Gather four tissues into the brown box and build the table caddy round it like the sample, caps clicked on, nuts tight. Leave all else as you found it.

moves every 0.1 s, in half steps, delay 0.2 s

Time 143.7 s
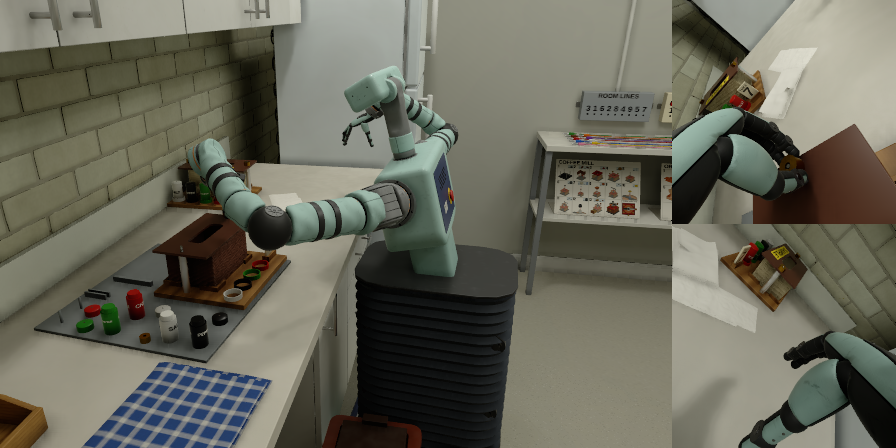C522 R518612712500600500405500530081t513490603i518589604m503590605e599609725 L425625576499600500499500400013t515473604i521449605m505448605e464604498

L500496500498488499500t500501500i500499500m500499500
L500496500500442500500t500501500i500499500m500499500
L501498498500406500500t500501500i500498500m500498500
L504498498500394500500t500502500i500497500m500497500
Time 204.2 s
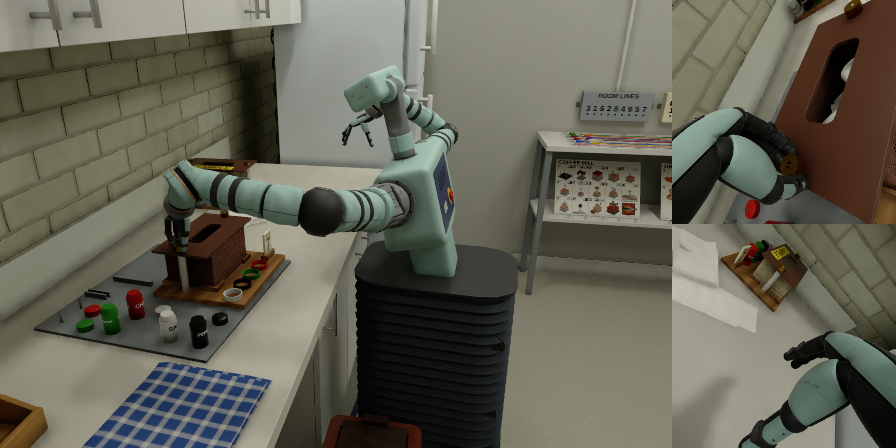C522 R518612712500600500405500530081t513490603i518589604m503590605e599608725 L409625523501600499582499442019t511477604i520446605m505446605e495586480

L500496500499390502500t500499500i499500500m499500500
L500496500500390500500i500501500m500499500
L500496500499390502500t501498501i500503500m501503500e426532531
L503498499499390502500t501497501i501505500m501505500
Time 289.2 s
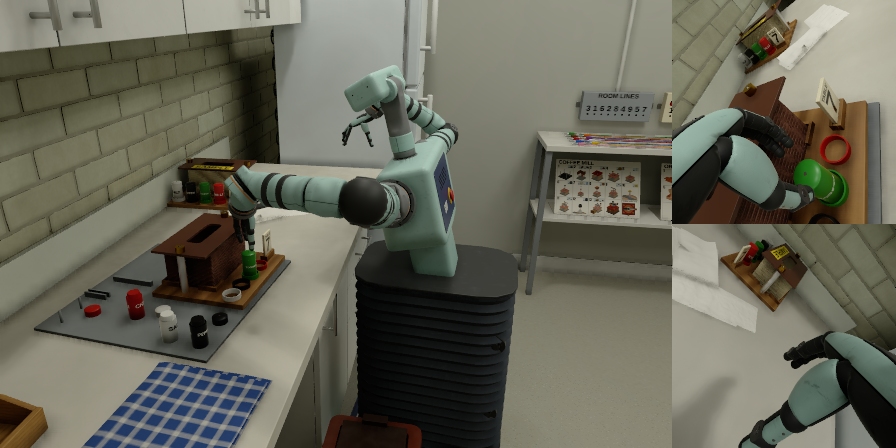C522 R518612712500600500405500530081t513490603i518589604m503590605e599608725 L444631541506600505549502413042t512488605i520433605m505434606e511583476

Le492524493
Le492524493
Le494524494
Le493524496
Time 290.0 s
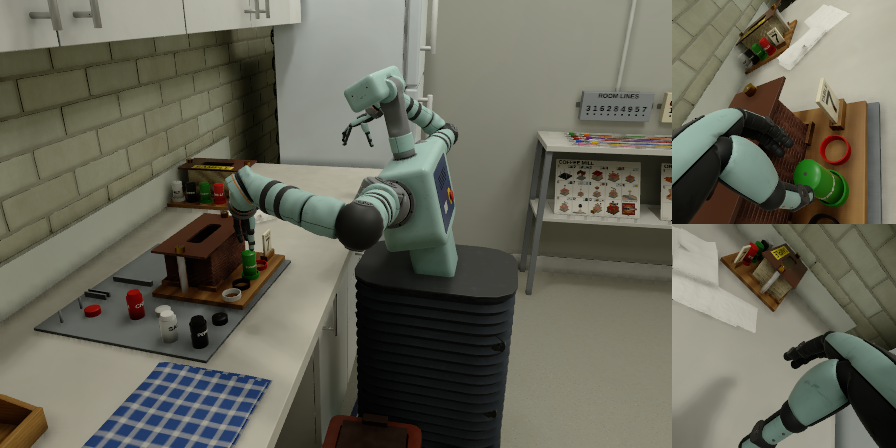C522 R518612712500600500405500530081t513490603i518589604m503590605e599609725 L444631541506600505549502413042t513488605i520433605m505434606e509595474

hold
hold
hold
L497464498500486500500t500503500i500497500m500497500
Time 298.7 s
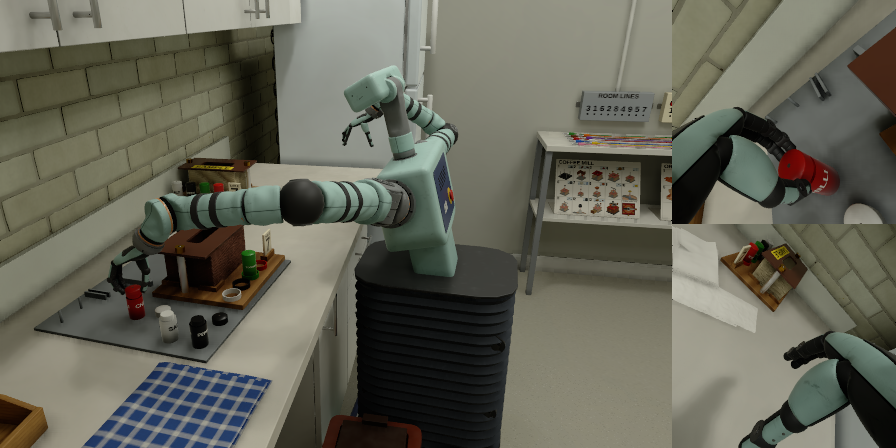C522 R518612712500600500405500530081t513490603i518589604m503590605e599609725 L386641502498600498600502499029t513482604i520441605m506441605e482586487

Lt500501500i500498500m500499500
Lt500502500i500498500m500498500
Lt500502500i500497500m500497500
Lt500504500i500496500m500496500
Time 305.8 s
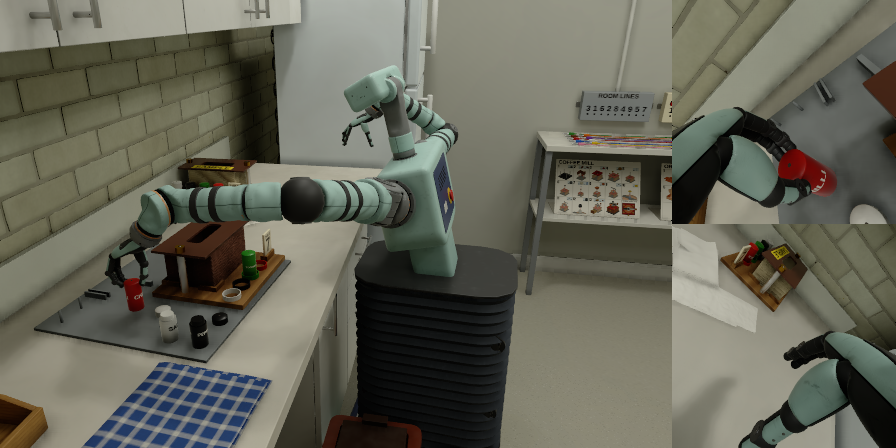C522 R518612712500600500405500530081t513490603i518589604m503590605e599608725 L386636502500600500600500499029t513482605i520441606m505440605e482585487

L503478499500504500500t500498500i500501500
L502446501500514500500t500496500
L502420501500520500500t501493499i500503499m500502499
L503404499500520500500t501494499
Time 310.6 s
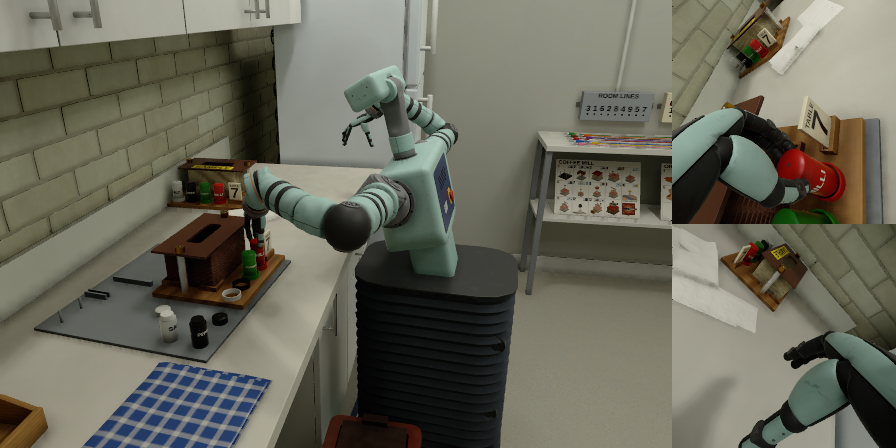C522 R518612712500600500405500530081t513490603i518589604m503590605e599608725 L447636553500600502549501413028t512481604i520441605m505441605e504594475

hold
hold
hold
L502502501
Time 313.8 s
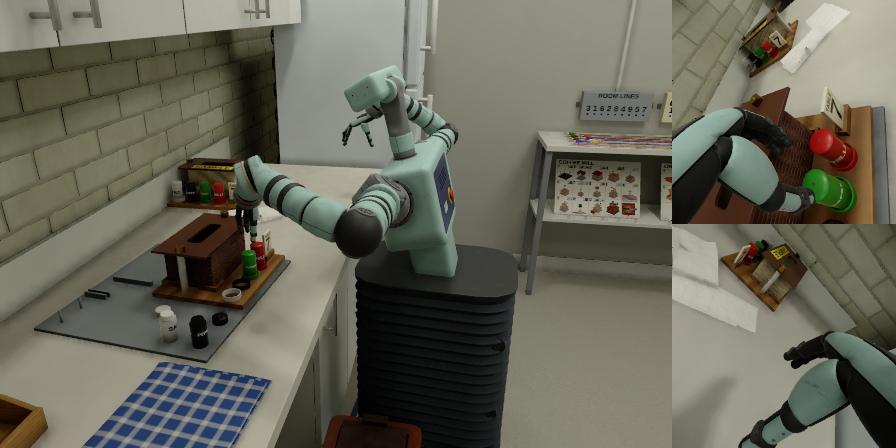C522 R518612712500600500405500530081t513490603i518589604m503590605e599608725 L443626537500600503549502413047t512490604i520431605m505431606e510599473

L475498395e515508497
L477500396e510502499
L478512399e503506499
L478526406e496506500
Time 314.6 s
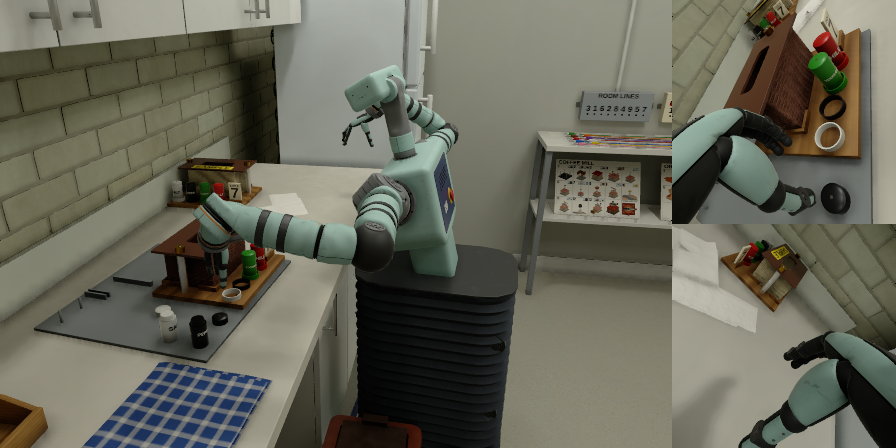C522 R518612712500600500405500530081t513490603i518589604m503590605e599608725 L434638497500600501549501413048t512491604i520430605m505430605e514604472

L501534498
hold
hold
hold
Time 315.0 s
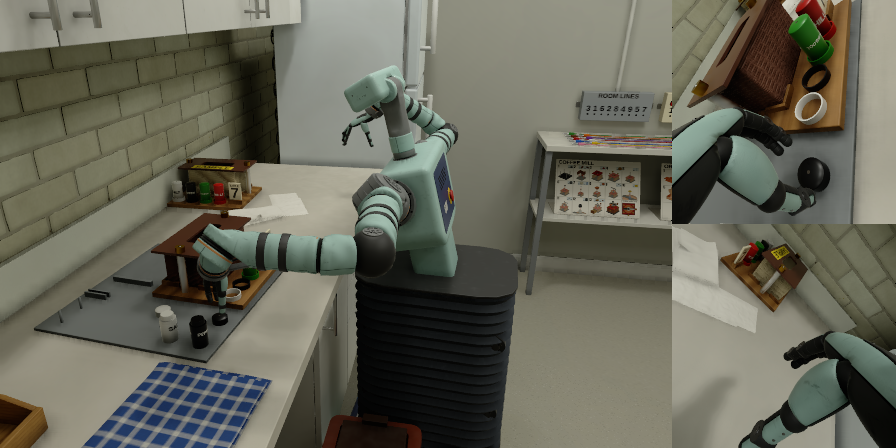C522 R518612712500600500405500530081t513490603i518589604m503590605e599608725 L434647496500600500549500413048t512491604i520430605m505430606e515606472

L502512501
L502528501
L503532499
L503530499e500494500
L502516501e500490500
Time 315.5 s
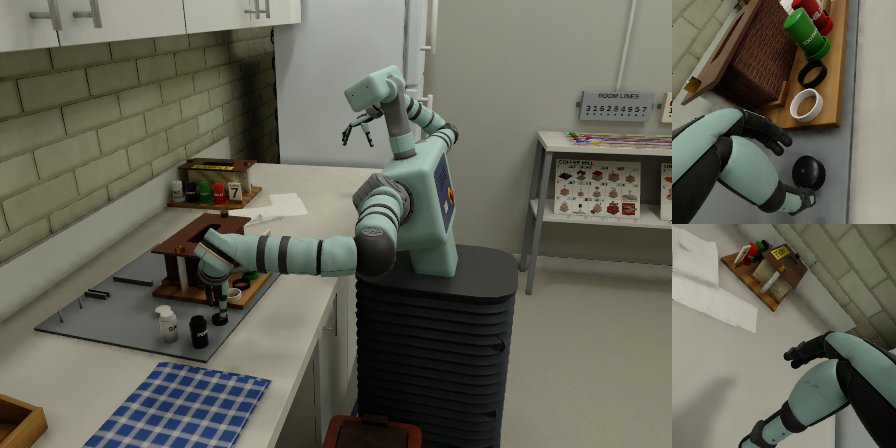C522 R518612712500600500405500530081t513490603i518589604m503590605e599608725 L434651496500600500549500413048t512491604i520430605m505430606e515607472

hold
hold
Lt501497500i500503500m500503500
Lt501495500i500505500m500505500
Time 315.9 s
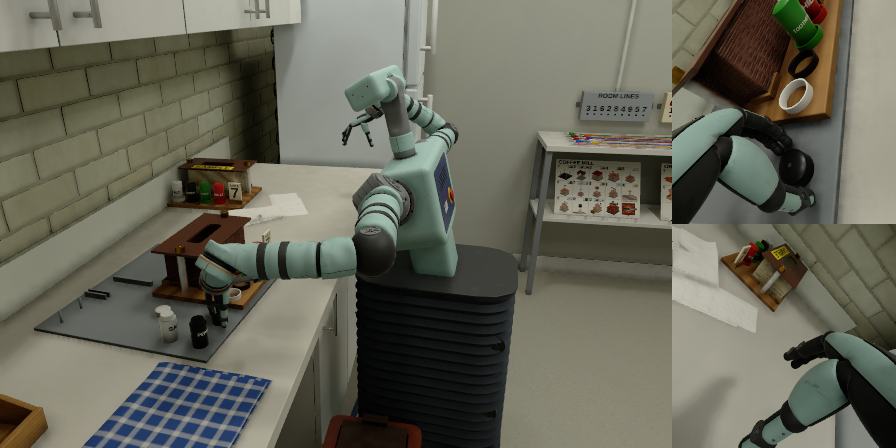C522 R518612712500600500405500530081t513490603i518589604m503590605e599608725 L434655496500600500549500413048t512491604i520431605m505430606e515605472

Lt500495500i500505500m500505500
Lt500496500i500505500m500505500
Lt500496500i500505500m500505500
Lt500496500i500505500m500504500
Lt500496500i500503500m500503500
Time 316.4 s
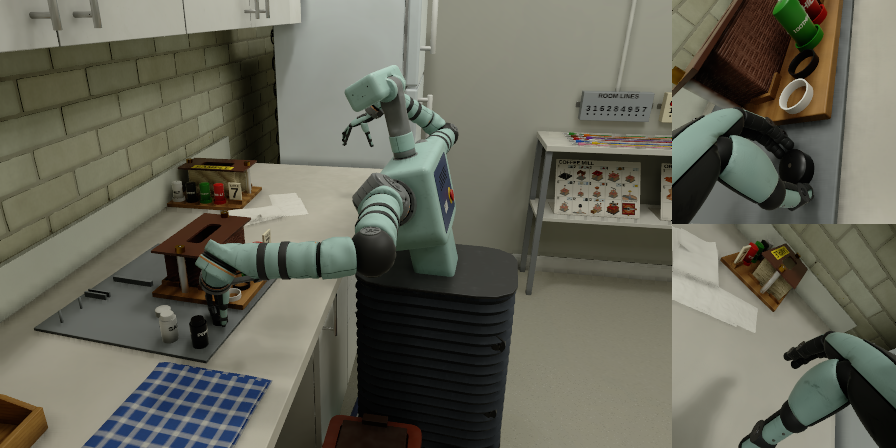C522 R518612712500600500405500530081t513490603i518589604m503590605e599608725 L434655496500600500549500413036t513485604i520437605m505437606e515606472

Lt501488498i499506499m500506498
Lt502473492i498513497m500513495
Lt503467487i498517495m500517493
Lt502474491i499514496m500513495
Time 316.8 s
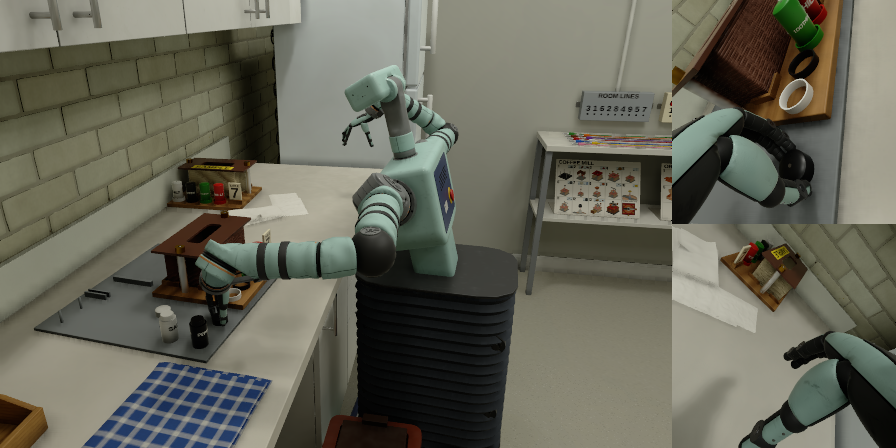C522 R518612712500600500405500530081t513490603i518589604m503590605e599608725 L434655496500600500549500413028t513481604i520440605m505440605e515606472

Lt502480493i499512497m500512496
Lt501486496i499508498m499509498
Lt501490498i499506499m500507499
Lt501493499i499504499m500505499
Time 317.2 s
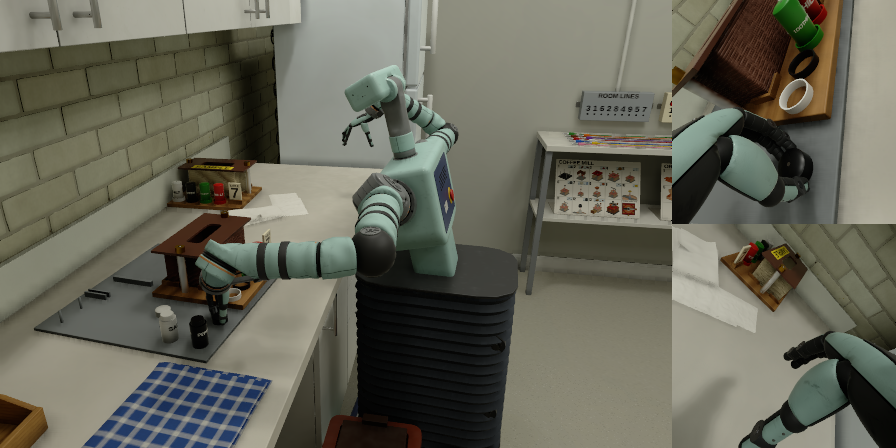C522 R518612712500600500405500530081t513490603i518589604m503590605e599608725 L434655496500600500549500413027t513480604i521441605m506441605e515606472

L503494499t501496500i499503500m500503499
L503472499t501496499
L501450498500498500500t500496500i499501500m500502500
L498438487500486500500t500497500m500501500
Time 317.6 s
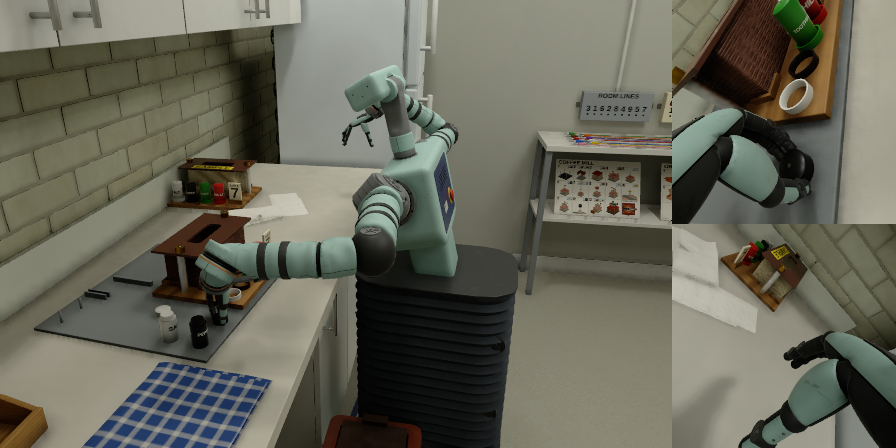C522 R518612712500600500405500530081t513490603i518589604m503590605e599608725 L434654496500600500549500413029t513482605i520441605m505441605e515605472

L495430474500474500500
L493430461500468500500t500498499
L489438452500466500500e504494500
L484462440500466500500i500501500
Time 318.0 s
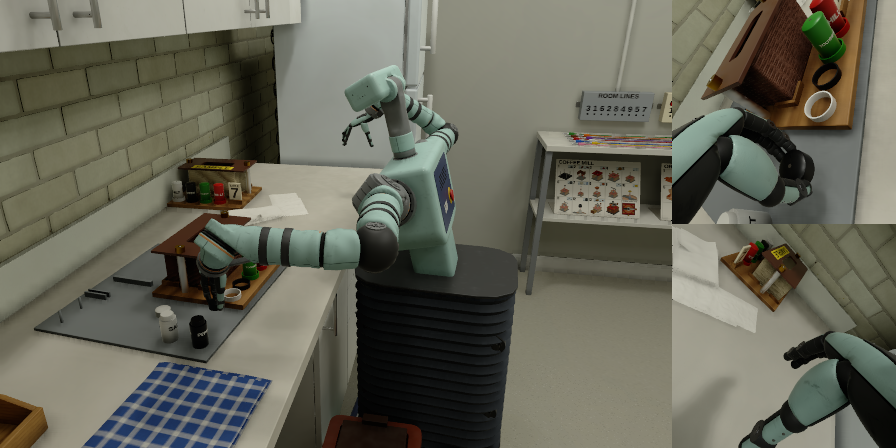C522 R518612712500600500405500530081t513490603i518589604m503590605e599608725 L433640492500600500561500420030t513483605i520441606m505441606e517602472

L482490432500466500500t500497500
L487512444499466502500t500493499i500503499m500503499
L493524461497468501500t500491499i500504499m500504499
L498516480497480501500t500493499
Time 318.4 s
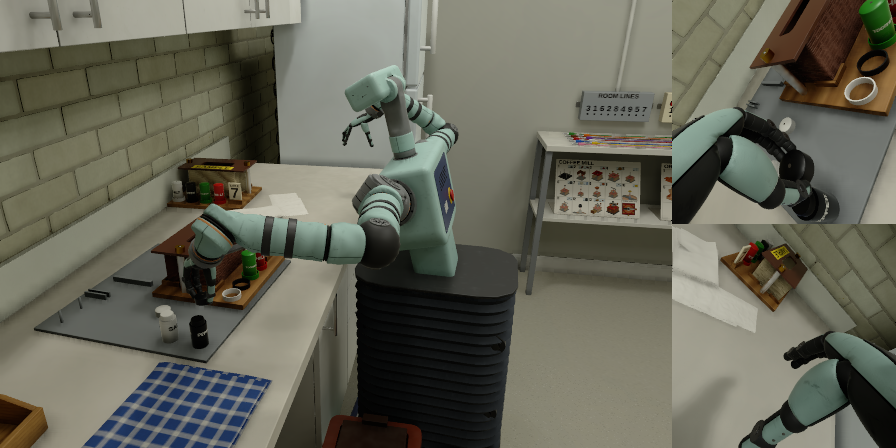C522 R518612712500600500405500530081t513490603i518589604m503590605e599608725 L429634478500600501579500439030t513483604i520441606m505441606e517601472

Lt501494499i499503499m500503499
Lt501496499i499502499
Lt501497500i499502500m500502499
hold
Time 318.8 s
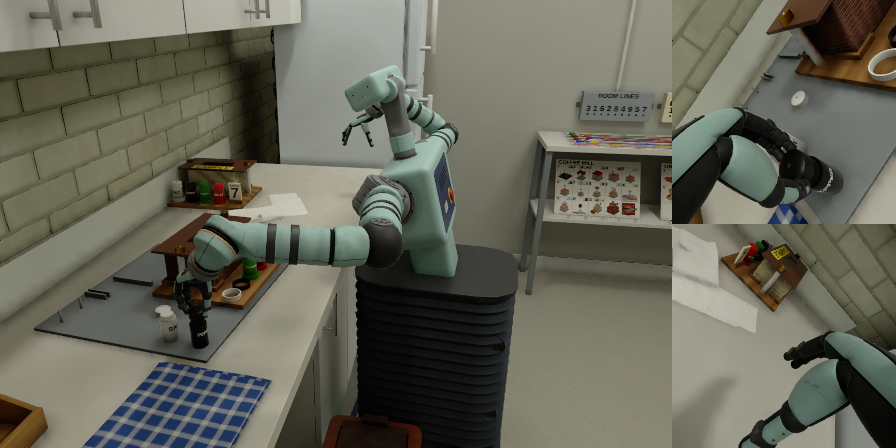C522 R518612712500600500405500530081t513490603i518589604m503590605e599608725 L428637475500600500586500449029t513482604i520441605m505441606e518601472

Lt500492499i500503500m500503499
L502496501499500502500
L501496503496500507500t500494499
L501498503496500507500t500495499i499502499m500502499
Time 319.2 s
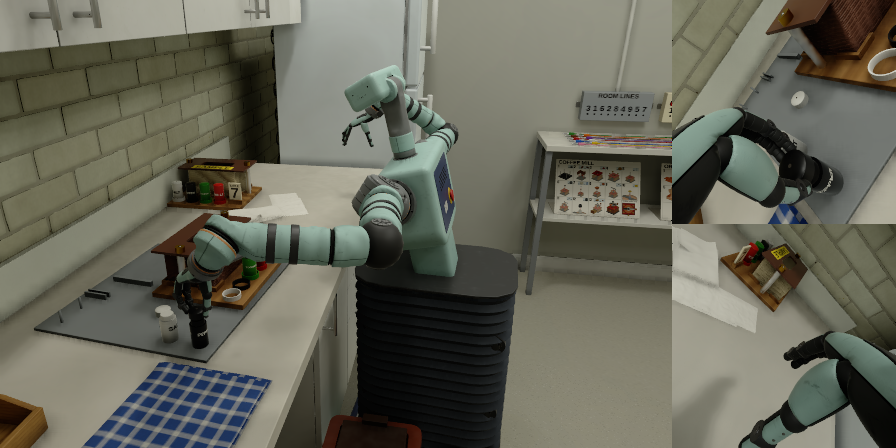C522 R518612712500600500405500530081t513490603i518589604m503590605e599608725 L428637475500600499586500449029t513482605i520441605m505441605e518601472

L502500501t500496500m500502500
L502502501t500497500i500501500m500501500
L502506501
L503508499t500497499
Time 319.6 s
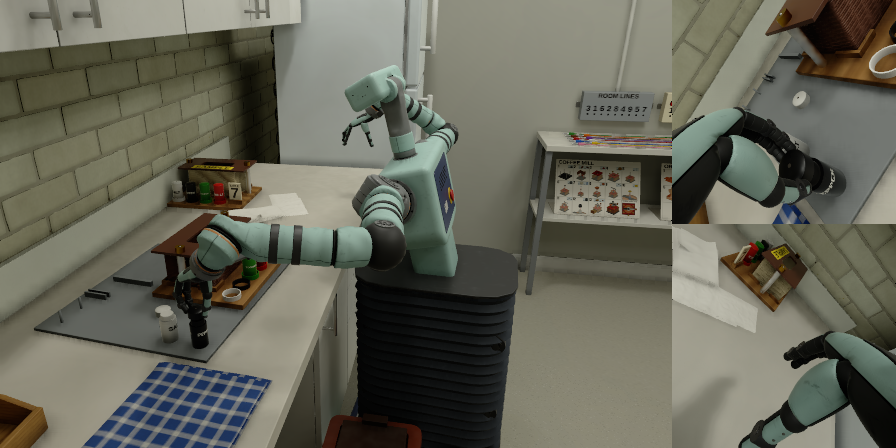C522 R518612712500600500405500530081t513490603i518589604m503590605e599608725 L428638475497600497586502449029t513483605i520441605m505441605e520602472

L503508499
L502506501t500498500
Lt500498500
hold
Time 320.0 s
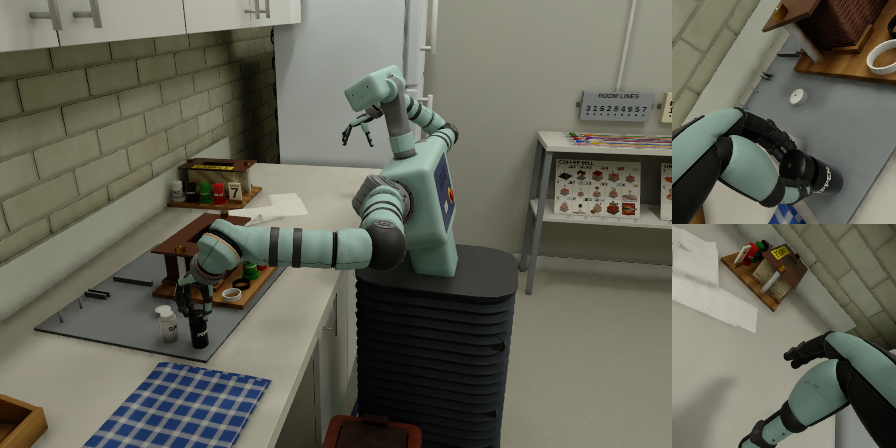C522 R518612712500600500405500530081t513490603i518589604m503590605e599608725 L428640475497600497586502449030t513483605i520441606m505441606e520603471

hold
L503498499501500498500
L503500499502500497500t500498500i500501500m500501500e493506500
Lt500499500i500501500e497506501
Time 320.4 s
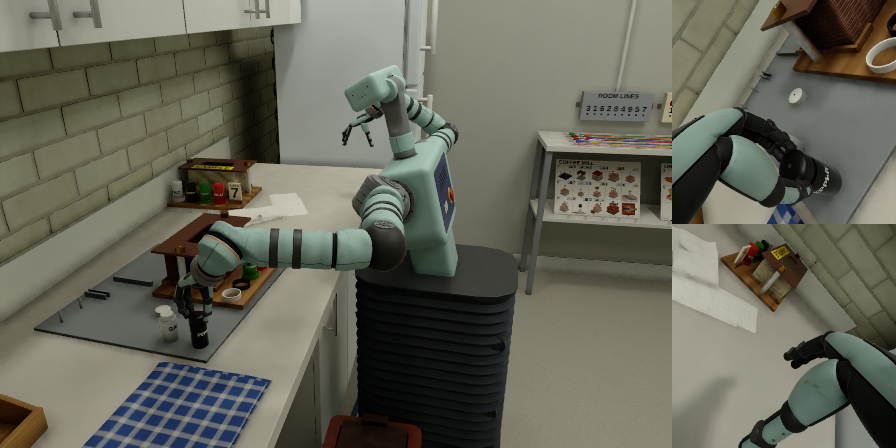C522 R518612712500600500405500530081t513490603i518589604m503590605e599608725 L428641475497600498586501449030t513483605i520441606m505441606e520602472

Lt500501500i500499500m500499500
Lt500501500i500498500m500498500
Lt500502500i500497500m500497500
Lt500503500i500497500m500497500
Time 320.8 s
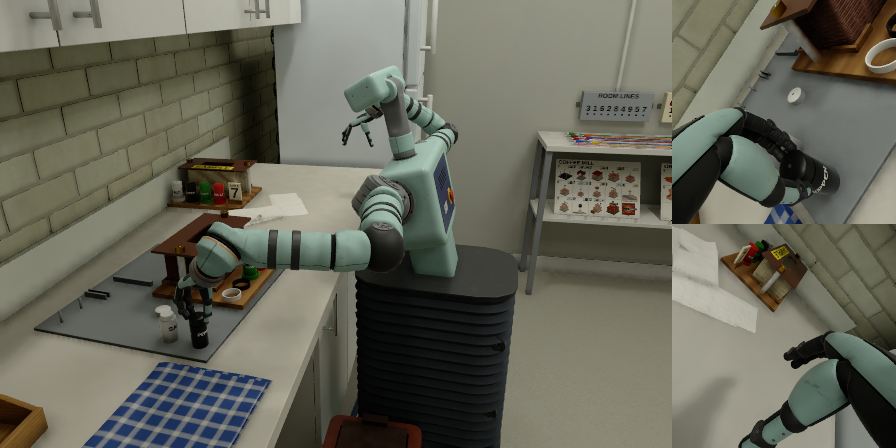C522 R518612712500600500405500530081t513490603i518589604m503590605e599608725 L428641475498600498586501449032t513484605i521440606m505440606e519603472

Lt500504500i500495500m500495500
Lt500502500
hold
Li499499500
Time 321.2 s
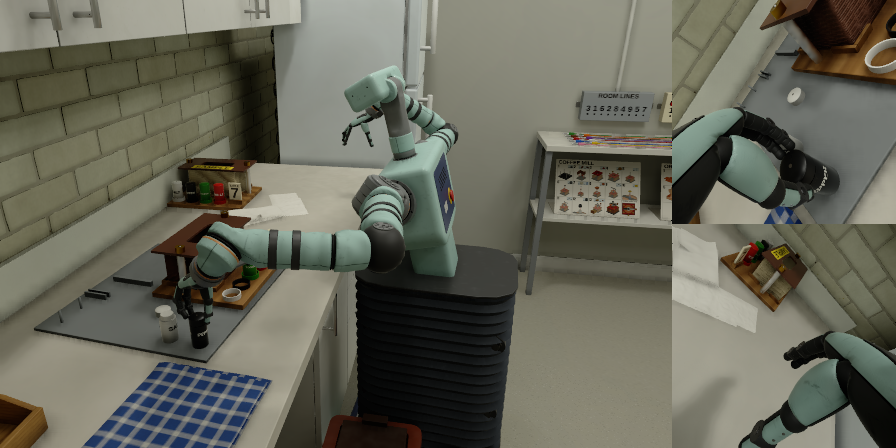C522 R518612712500600500405500530081t513490603i518589604m503590605e599608725 L428641475498600498586501449040t513487605i521435606m505435606e519603472

L503494499
L503484499503500499500
L500474500504500498500
L500480500502500497500
L503490499
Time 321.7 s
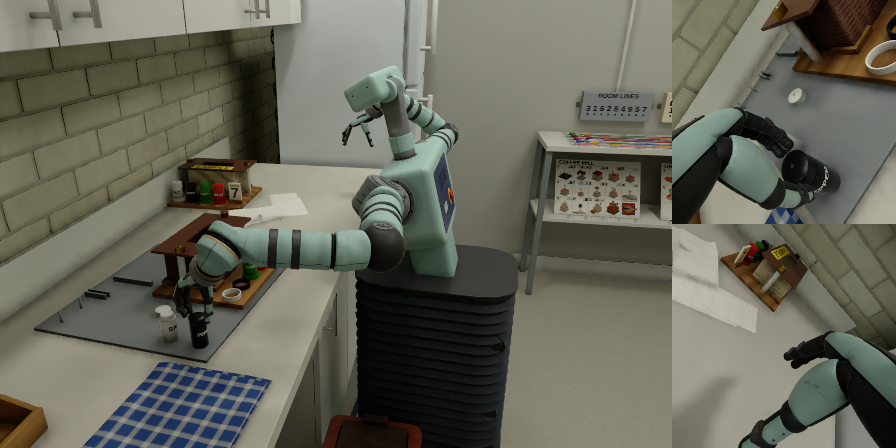C522 R518612712500600500405500530081t513490603i518589604m503590605e599608725 L428639475499600500586501449041t513487605i520434606m505434606e518602472

hold
Lt500496500i500504500m500504500
Lt500491500i500509500m500509500
Lt500487500i500513500m500513500
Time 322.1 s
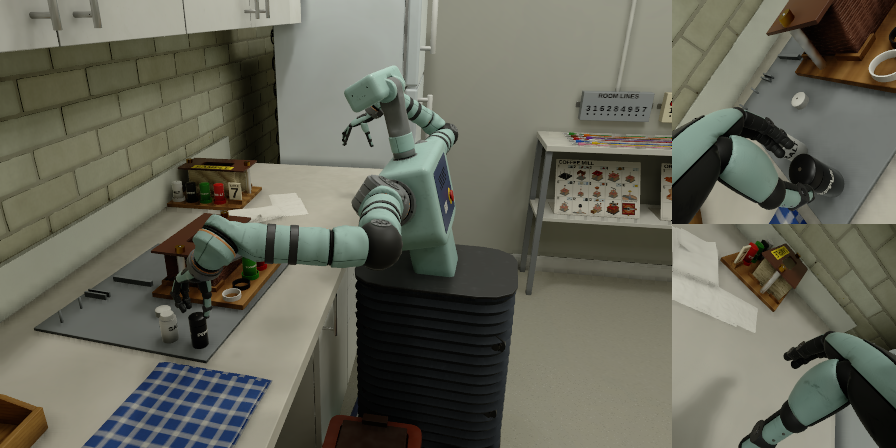C522 R518612712500600500405500530081t513490603i518589604m503590605e599608725 L428637475500600500586500449041t513487605i520434606m505434606e518602472

Lt500487499i500513499m500513499
Lt500493498i500504499m500504498
Lt502480493i499510497m500510496
Lt500498500i500502500m500502500
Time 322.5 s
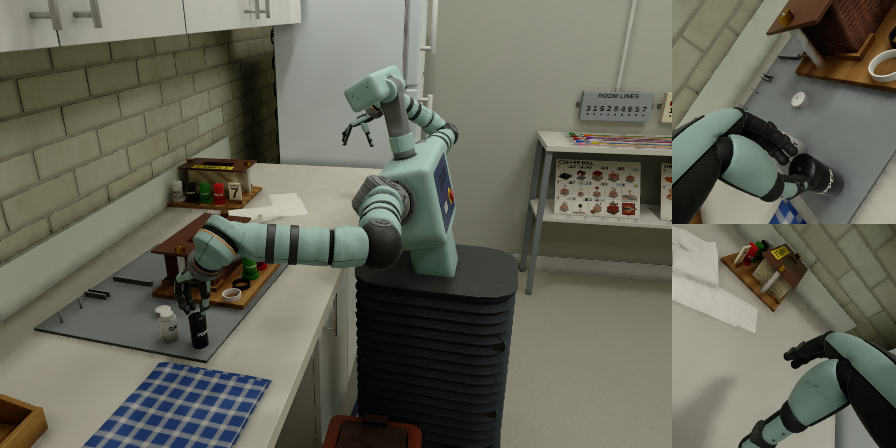C522 R518612712500600500405500530081t513490603i518589604m503590605e599608725 L428637475500600500586500449014t513474605i520448605m505448605e518602472

Lt501491497i499505498m500505498
Lt499508503i501498501m500498502
Lt500498500i500502500m500502500
L502498501t502485493i499508497m499508496
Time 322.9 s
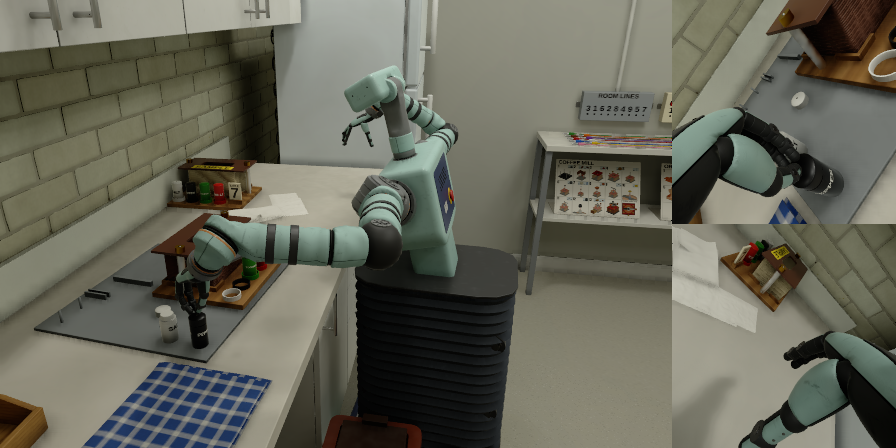C522 R518612712500600500405500530081t513490603i518589604m503590605e599608725 L428637475500600500586500449000t513465602i519453604m505452603e518602472

L502504501t500504501i500498501m500499501
L503508499t499508503
L503510499
L503514499m500497501
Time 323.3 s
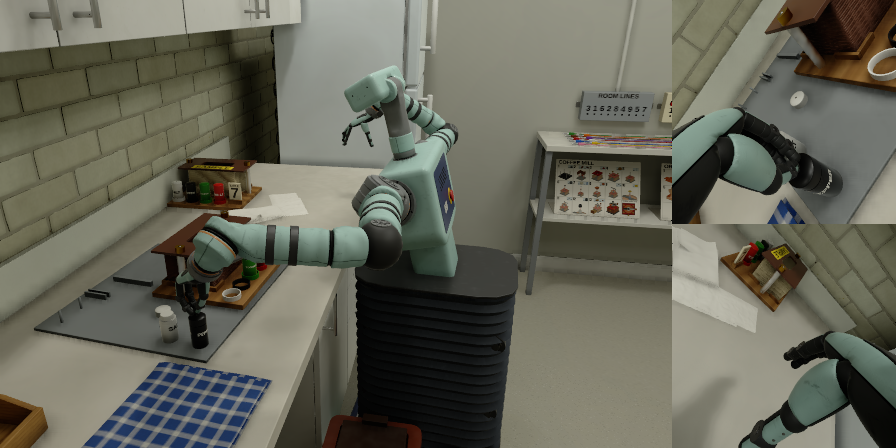C522 R518612712500600500405500530081t513490603i518589604m503590605e599608725 L428638475500600500586500449000t513466603i519454604m505453604e518602472

L501522498t500505501i501496501m500497501
L500526496t500506501
L500528496t501506502m501497502
L499524495t501507502i502495502m501496502
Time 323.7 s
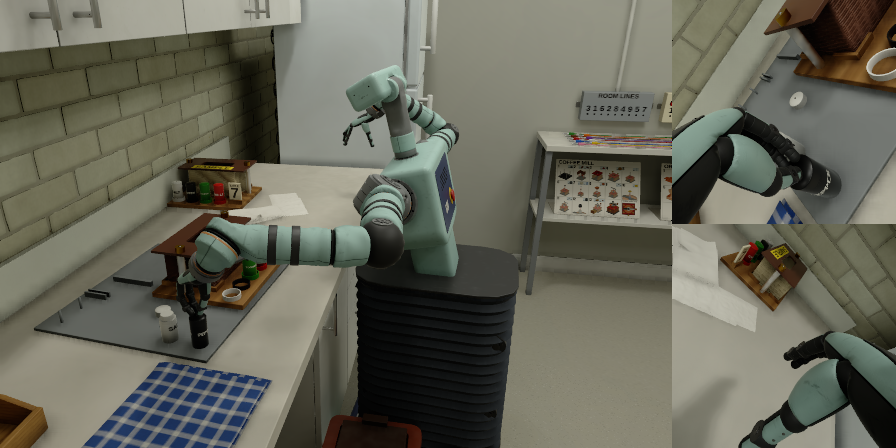C522 R518612712500600500405500530081t513490603i518589604m503590605e599608725 L428639476499600500586501449003t512468603i519453604m505452604e518602472

L499516495t501505502i501496502m501497502
L500506496t501497499i500500501m500501499
L502498497t502491497i499503499m499504498
L502490497
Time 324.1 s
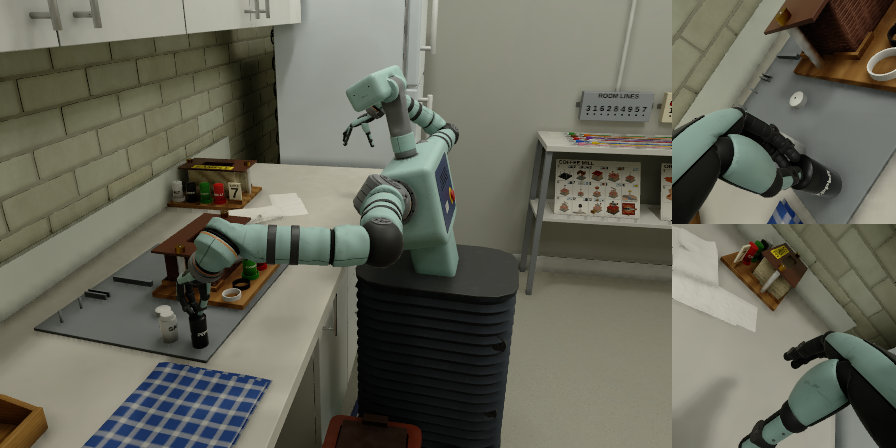C522 R518612712500600500405500530081t513490603i518589604m503590605e599608725 L428639475500600500586500449003t512468603i520453605m506452605e518602472

Lt501500500i500497500m500497501
L504492500t499516503i501486502m501486503
L504494500t499525503i501482501m501479502
Lt499522502i501483501m500483501
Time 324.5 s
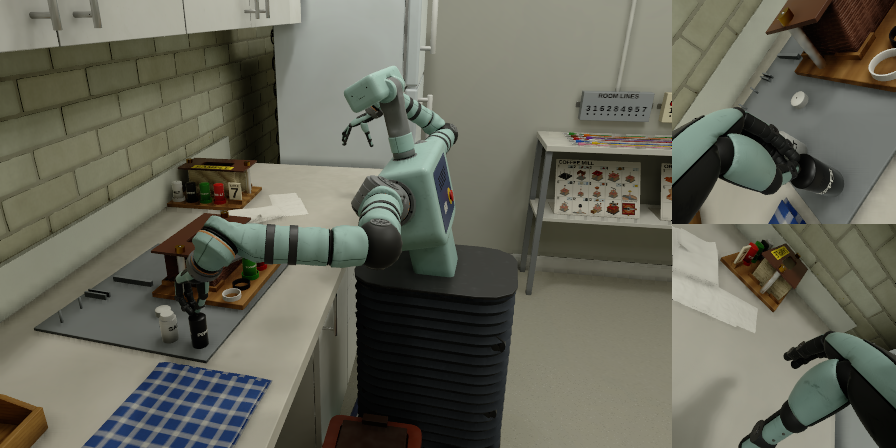C522 R518612712500600500405500530081t513490603i518589604m503590605e599608725 L428638475500600500586500449004t513466603i519450605m505450604e518601472

Li500490500
hold
hold
hold
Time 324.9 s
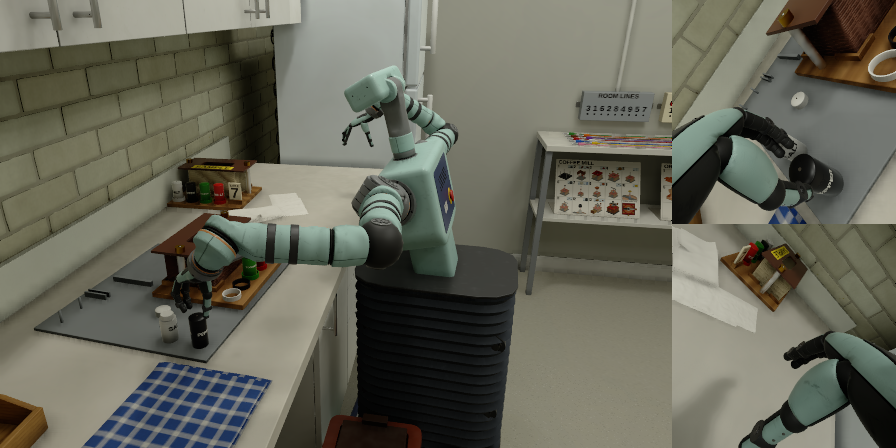C522 R518612712500600500405500530081t513490603i518589604m503590605e599608725 L428638475500600500586500449042t512487605i520433606m505433605e518601472

hold
L502498501
L502506501
L502516501
L503516499
L503512499
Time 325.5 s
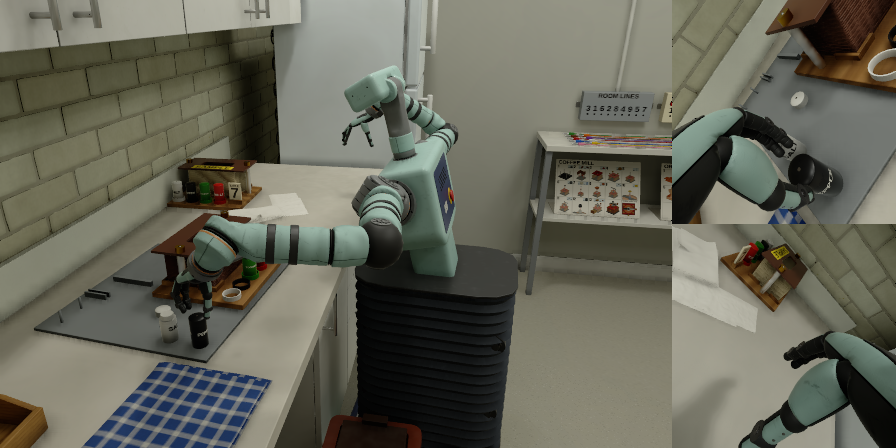C522 R518612712500600500405500530081t513490603i518589604m503590605e599608725 L428639475500600500586500449043t512488605i520433606m505433606e518602472

hold
hold
Lt500496500i500503500m500503500
Lt500493500i500505500m500505500
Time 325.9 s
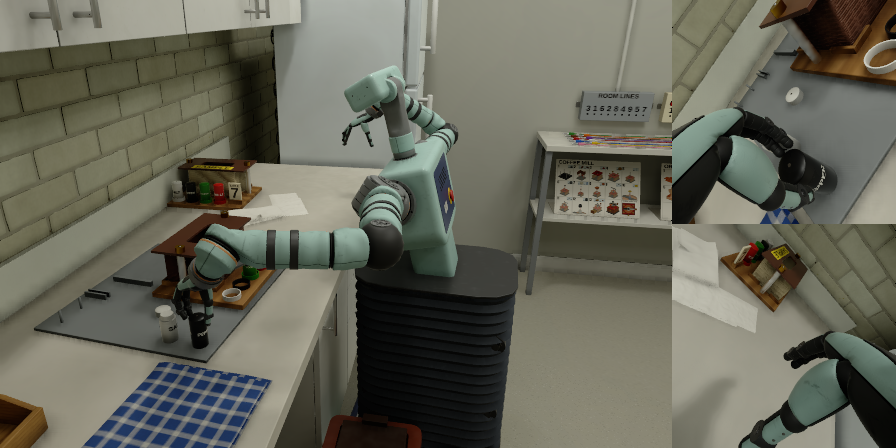C522 R518612712500600500405500530081t513490603i518589604m503590605e599608725 L428642475500600500586500449043t512488605i520433606m505433606e518602472

Li500505500m500505500
Lt500499500i500501500m500501500
Lt501489498i500507499m500506499
Lt502477493i499513497m500512496
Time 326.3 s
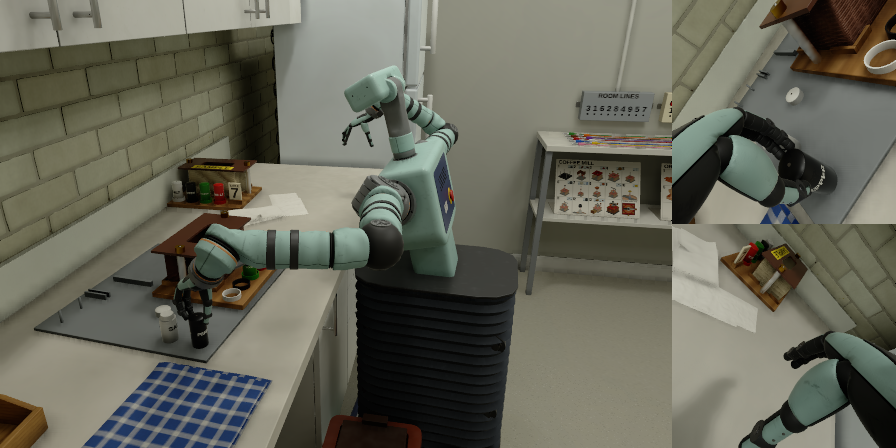C522 R518612712500600500405500530081t513490603i518589604m503590605e599608725 L428642475500600500586500449032t512482605i520437606m505438605e518602472

Lt503470489i498516496m500515495
L502490501t502477492i498512497m500512496e496506500
L502480501t502481495i499511498m500510497
L501472498t501486497i499509499m500508498
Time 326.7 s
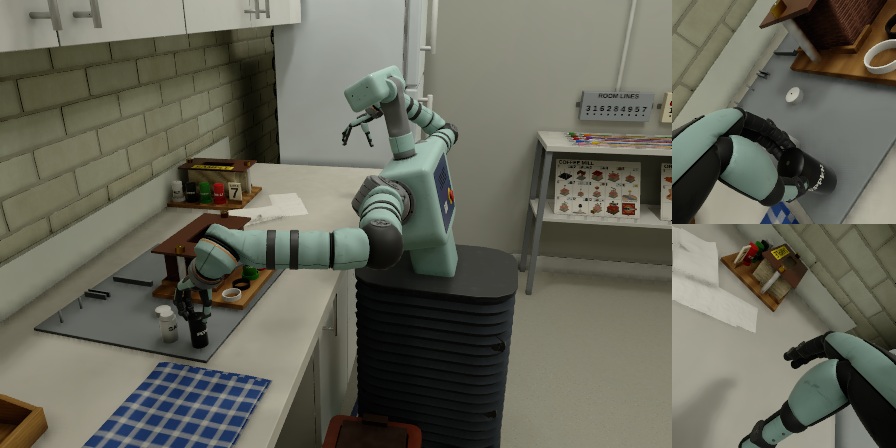C522 R518612712500600500405500530081t513490603i518589604m503590605e599608725 L428641475500600500586500449026t513478604i520440605m505440605e518602472

L503468499t501490498i499506499m500506499
L502476501t501493498i499505499m500504499
Lt501494499i499503499m500503499
L502496501t501496499m500502499
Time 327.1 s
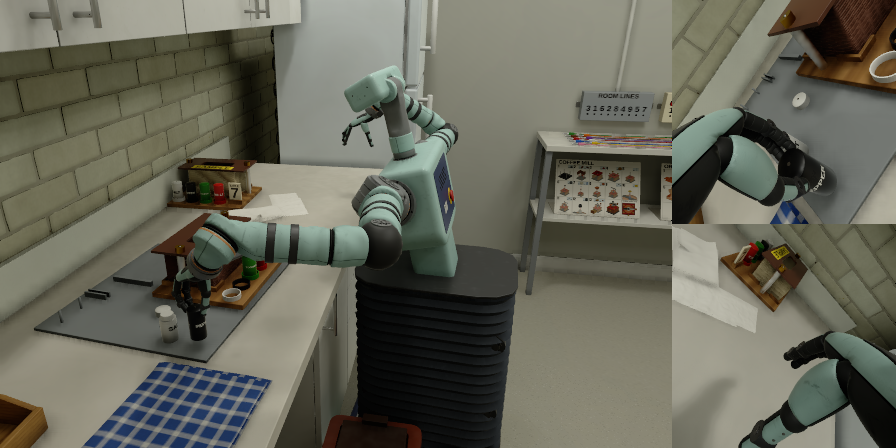C522 R518612712500600500405500530081t513490603i518589604m503590605e599608725 L428636475500600500586500449028t513480604i520440606m505440605e518601472

Lt500496499i500502499
Lt500497500i500501500m500501500
hold
L503496502t501492498i499504499m500503499
